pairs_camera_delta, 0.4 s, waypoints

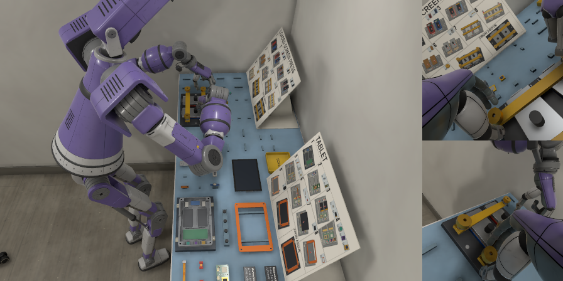R -28 -110 1540, 0 68 74, -38 -68 63, 37, tips 15 21 124, 24 72 125, 6 73 125, -10 40 66. L -36 -252 1670, -1 67 74, -100 -4 3, 37, tips 15 -21 124, 24 -72 125, 7 -73 125, -10 -40 66. Base. Camera 1112, 0 -68 -74

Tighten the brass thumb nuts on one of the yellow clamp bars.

R: position x=-1 y=+1 z=+1 rotation rx=+0.0 ry=+0.0 rz=+0.1 grip=+1 thumb thumb_x=+0 thumb_y=+0 thumb_z=+0 index index_x=+1 index_y=+1 index_z=+0 middle middle_x=+0 middle_y=+0 middle_z=+0 ring ring_x=+0 ring_y=+0 ring_z=+0 | L: position x=+0 y=+1 z=+0 rotation rx=+0.0 ry=+0.0 rz=+0.1 grip=+1 thumb thumb_x=+0 thumb_y=+0 thumb_z=+0 index index_x=+0 index_y=-1 index_z=-1 middle middle_x=+0 middle_y=+0 middle_z=+0 ring ring_x=+0 ring_y=+0 ring_z=+0 | base forward=+0 left=+0 turn_left=+0.0
